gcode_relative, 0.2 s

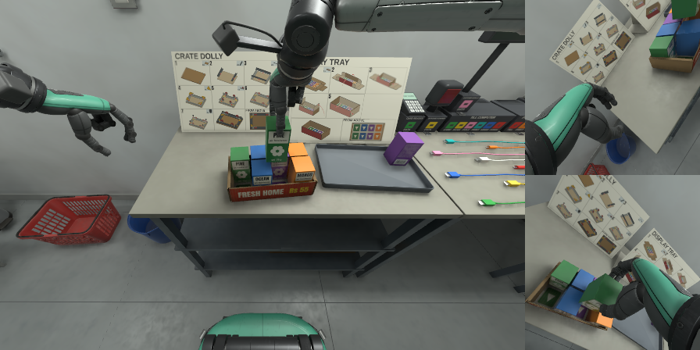R 523 -36 223, 0 -1 -100, 100 4 0, 55, tips 15 11 125, 24 81 125, 7 81 125, -11 43 55, -22 42 51. L 488 341 187, 0 0 -100, -90 44 0, 42, tips 15 -19 124, 24 -75 125, 7 -75 125, -10 -40 66, -21 -39 59. Base. Head 0 38. Camera 156 0 439, 68 0 -74, 0 -100 0

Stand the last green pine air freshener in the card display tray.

T1 G91 G1 X-14.2 Y46.7 Z-2.7 A0.4 B0.1 C1.7 S40.1
